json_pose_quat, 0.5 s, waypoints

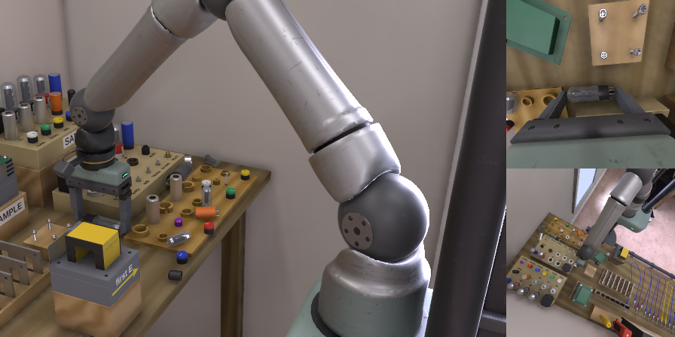R 573 -138 24, 0 0 -100, 100 0 0, 91. Camera -54 745 660, 31 -84 -44, -93 -36 3
{"arm": {"position": [0.573, -0.138, 0.024], "rotation": [0.000, 0.706, 0.708, -0.001], "gripper": 0.091}}

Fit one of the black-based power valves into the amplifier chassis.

{"arm": {"rotation": [0.001, 0.703, 0.711, -0.001], "gripper": 0.085}}
